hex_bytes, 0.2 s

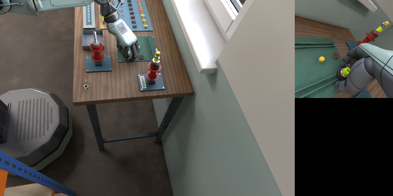R -15 662 649, 0 100 0, 77 0 -64, 46, tips 19 24 149, 31 89 150, 9 89 150, -14 49 79. Base. Camera 1467, 11 85 52, 99 -13 0

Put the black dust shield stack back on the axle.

7FD80581480080080098A800800800800800800800800800800800800800800800
